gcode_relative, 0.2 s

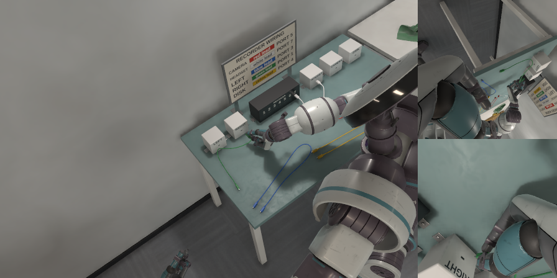R 637 -245 65, 96 -6 -27, -27 6 -96, 0, tips 24 45 154, 24 69 155, 9 56 78. L 538 433 216, -4 -91 41, -3 41 91, 11, tips 21 -36 153, 23 -80 155, 9 -54 93. Base. Camera -31 666 1560, 45 -43 -79, -83 -52 -19

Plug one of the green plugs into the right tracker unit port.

T1 G91 G1 X-4.3 Y2.3 Z7.7 A-6.5 B3.9 C1.6 S0.0
T1 M100 (thumb) 0.5 3.7 -1.6
T1 M100 (index) 1.0 -3.5 -1.9
T1 M100 (middle) 0.0 0.0 1.2
T2 G91 G1 X0.0 Y0.0 Z0.0 A0.0 B0.0 C0.0 S10.8
